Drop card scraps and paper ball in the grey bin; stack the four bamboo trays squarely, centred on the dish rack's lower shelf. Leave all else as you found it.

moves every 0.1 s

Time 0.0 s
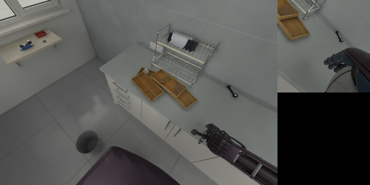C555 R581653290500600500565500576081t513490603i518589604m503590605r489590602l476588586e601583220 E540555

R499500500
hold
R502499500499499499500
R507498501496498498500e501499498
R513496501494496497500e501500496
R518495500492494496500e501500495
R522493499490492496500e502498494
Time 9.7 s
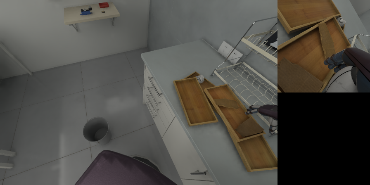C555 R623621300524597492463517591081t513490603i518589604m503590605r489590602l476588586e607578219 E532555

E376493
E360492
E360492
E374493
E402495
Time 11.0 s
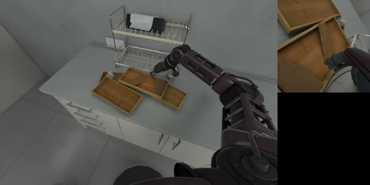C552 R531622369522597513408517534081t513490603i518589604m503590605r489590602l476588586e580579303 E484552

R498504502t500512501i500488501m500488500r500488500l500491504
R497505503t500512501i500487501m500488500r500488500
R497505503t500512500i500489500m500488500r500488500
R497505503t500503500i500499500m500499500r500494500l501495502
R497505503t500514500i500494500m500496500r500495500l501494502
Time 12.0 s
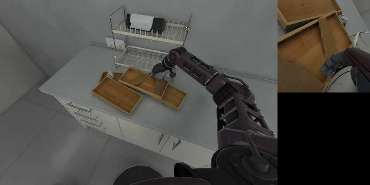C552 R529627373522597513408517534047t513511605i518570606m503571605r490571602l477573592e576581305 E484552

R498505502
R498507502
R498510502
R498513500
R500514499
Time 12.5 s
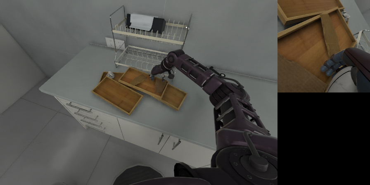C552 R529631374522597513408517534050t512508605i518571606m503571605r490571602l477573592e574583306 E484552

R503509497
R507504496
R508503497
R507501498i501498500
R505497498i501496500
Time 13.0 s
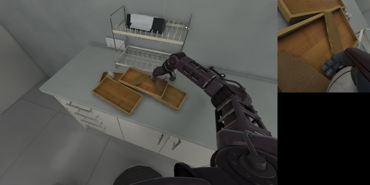C552 R531632374521597513407516534052t513508605i517573605m503571605r490571602l477573592e576583305 E484552

R504492498
R503487498
R504485497
R506486496i500501500
R507487496
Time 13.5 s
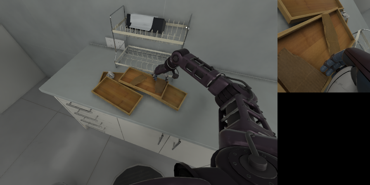C552 R533627372522597513408517534050t513508605i518570605m503571605r490571602l477573592e578581304 E484552

R508489496
R507491496
R504495497
R501497499
hold
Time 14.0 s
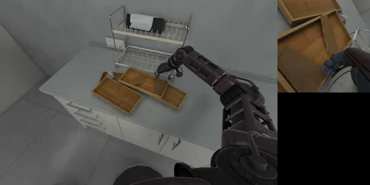C552 R536624371522597513408517534050t513508605i518571605m503571605r490571602l477573592e581580303 E484552

hold
hold
Rt500504500i500495500m500495500r500495500l500496500
hold
Ri500495500m500495500r500495500l500496500
Rt500504500i500495500m500495500r500495500l500496500
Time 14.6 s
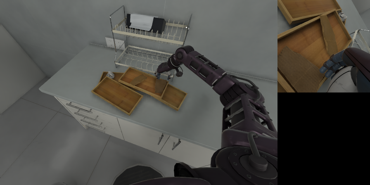C552 R536624372522597513408517534043t513511605i518566605m503567605r490567602l477569592e581579303 E484552

Rt500504500i500495500m500495500r500495500l500496500
Ri500495500m500495500r500495500l500496500
Rt500504500i500495500m500495500r500495500l500496500
Rt500505500i500495500m500495500r500495500l500496500
Rt500505500i500495500m500495500r500495500l500496500
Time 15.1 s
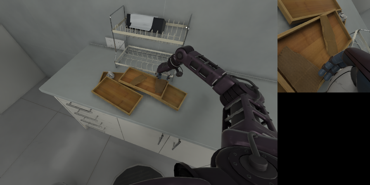C552 R536624372522597513408517534029t513517605i518559605m504559605r490559602l477563592e581579303 E484552

Rt500506500i500495500m500495500r500495500l500496500
Rt500506500i500495500m500495500r500495500l500496500
Rt500506500i500495500m500495500r500495500l500495500
Rt500506500i500494500m500495500r500495500l500495500
Rt500506500i500494500m500494500r500495500l500495500
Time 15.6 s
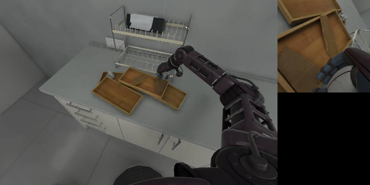C552 R536624372522597513408517534013t513525605i518551606m504551606r490551602l477556592e581579303 E484552

Rt500506500i500494500m500494500r500494500l500494500
Rt500506500i500494500m500494500r500494500l500494500
Rt500506500i500494500m500494500r500494500l500494500
Rt500506499l500494500
Rt500506498i499496499m500498499l500495500
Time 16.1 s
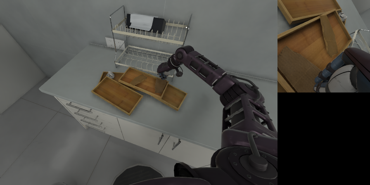C552 R536624372522597513408517534000t513533605i518543606m504543606r490543603l476547592e581579303 E484552

Rt501513495i499493497m500496498
R499492497t501507498i499497499m500498499
R498479495t501505499i500497499
R496469490501501501500
R492466484501502503500t501504499
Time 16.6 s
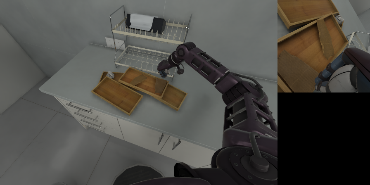C552 R535618370522597513408516535000t512535605i518543606m503541605r490542602l476544592e582577302 E484552

R486474475501505506500t501503499i500497499m500499500
R479484466501509511500
R474494459502511514500
R472499455502512516500m500500499
R471501453502513517500
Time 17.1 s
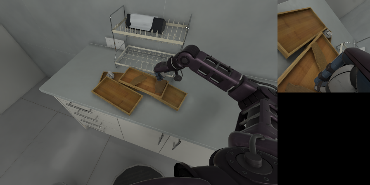C552 R525610354507599515412499548000t512535605i518542605m503541605r490542602l476544592e591576294 E484552

R471502453502513517500
R470501454502513517500t501505499m500499500
R470502455502512516500
R473501459502511515500t500504498
R479501467501509512500t500503499i500499500e501513489
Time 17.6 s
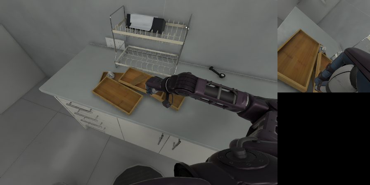C552 R511611333484597520428475564000t512535605i518542606m503541605r490542602l476544592e596581284 E484552

R486500479501506508500
R493500490t501504498i499498499
Rt501505499i499497499
R499500500i499496499
Rt501505499
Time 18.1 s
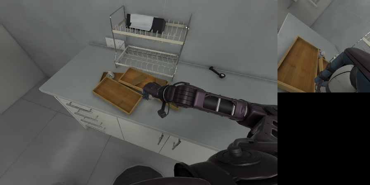C552 R507611328478595522433469568000t512535605i518543606m503541605r490542602l476544592e596583283 E484552

Rt501503499i500497499
Rt501503499
Rt500502499i500499500
Rt500503499
hold
Rt501505499i499497499
hold
Rt501504499
Rt501503499i500497499
hold
hold
hold
Rt501504499
hold
hold
hold
Rt501503499
hold
hold
hold
Rt501504499
hold
hold
hold
Rt501503499
hold
hold
hold
Rt501504499
hold
hold
hold
Rt501503499
hold
hold
hold
Rt501504499
hold
hold
Rt501503499
hold
hold
Rt501504499
hold
hold
Rt501503499
hold
hold
hold
Rt501504499
hold
hold
hold
Rt501503499
hold
hold
hold
Rt501504499
hold
hold
hold
Rt501503499
hold
hold
hold
Rt501504499
hold
hold
Rt501503499
hold
hold
hold
Rt501504499
hold
hold
hold
Rt501503499
hold
hold
hold
Rt501504499
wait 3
Rt500503499i500498499
hold
hold
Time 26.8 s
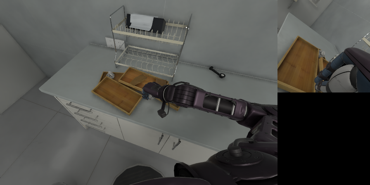C552 R507611328478595522433469567000t512536605i518543606m503541605r490542602l476544592e596583283 E484552

Rt501504499i499497499
Ri499496499
hold
Ri500496499
Rt501502499i500497499
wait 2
Rt501504499
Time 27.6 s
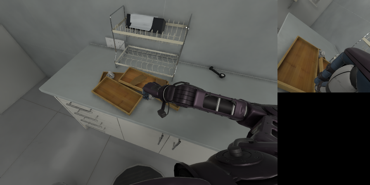C552 R507611328478595522433469567000t512535605i518542605m503541605r490542602l476544592e596583283 E484552

hold
hold
Rt501503499i500499500
hold
hold
Rt500503499
Rt500504499
Rt501504499i499497499
Rt501504499
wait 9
Rt501503499i500498499
hold
hold
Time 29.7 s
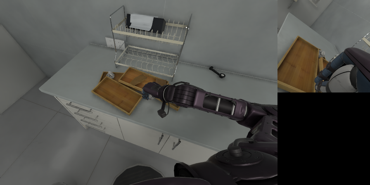C552 R507611328478595522433469567000t512535605i518543606m503541605r490542602l476544592e596583283 E484552

Rt501504498i500497499
Rt501505499i499496499
Rt501505499
R500500501
R504502510499497497500t501497500i500504501m500507501r499507501l499507501
R509504521499494493500t500482500i501518501m499516501r499518501l498518502
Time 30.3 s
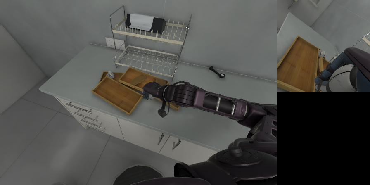C552 R507611329479595521432470567000t512535605i518543606m503543605r489543603l476545592e596583283 E484552

R515506533498491489500t501476500i500527500m499524501r500526500l500526500
R518508540498490487500t500476500i500522499m500523500r501519499l501520499
R520508544498488486500i499514498m501515499
R520509545498488485500i500505499r500506499l501505499
R520508544498488485500l501503499
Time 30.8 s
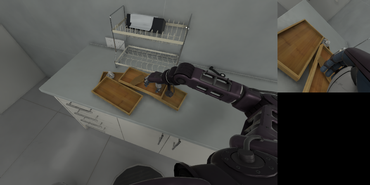C552 R517615347496599516417488554049t512509605i518570605m503570606r490569602l476571592e593578291 E484552

R520509544498488485500
R520509544498488485500
R519508541498489486500
R515506533499490488500
R511504523500493491500
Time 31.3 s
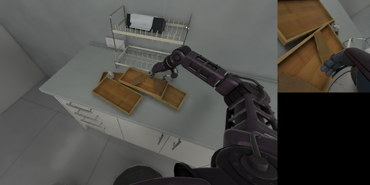C552 R527620367516598512408510537050t512508605i518570605m503571605r489571602l477573592e582578302 E484552

R506502512500496495500
hold
hold
hold
R500511499
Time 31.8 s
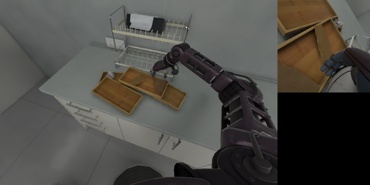C552 R529620371520597513407514534050t512508605i518570605m503571605r489571602l477573592e579578305 E484552

R501522499501500499500
R501526499
R500520499
R500517499
R500514499
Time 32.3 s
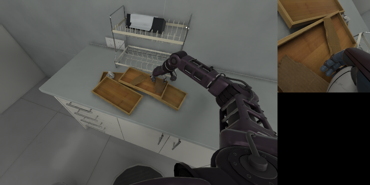C552 R530630371520597513407515534050t512508605i518570605m503571605r489571602l477573592e578582303 E484552

R504510497
R507504496
R508500496
R506498497
R504494498i500499500
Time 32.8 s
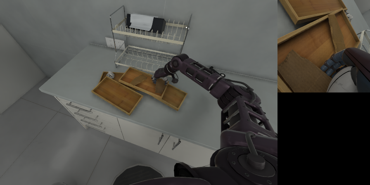C552 R532632370520597513407515534051t512508605i518571605m503571605r489571602l477573592e580582302 E484552

R503490498
R504487498
R505486497
R506486497
R507487496m500499500
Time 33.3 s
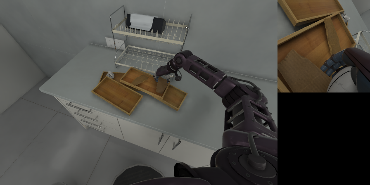C552 R535627369520597513407515534051t512508605i518571605m503571605r489571602l477573592e582580301 E484552

R507489496
R507491497
R504495498
hold
hold
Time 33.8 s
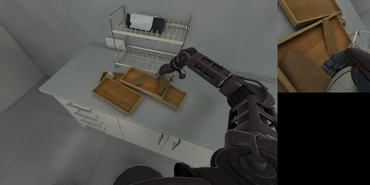C552 R538624368520597513407515534050t512508605i518571605m503571605r489571602l477573592e585578300 E484552

hold
Rt500504500i500495500m500495500r500495500l500495500
hold
Ri500495500m500495500r500495500l500495500
Rt500504500i500495500m500495500r500495500l500495500
Rt500504500i500495500m500494500r500495500l500495500
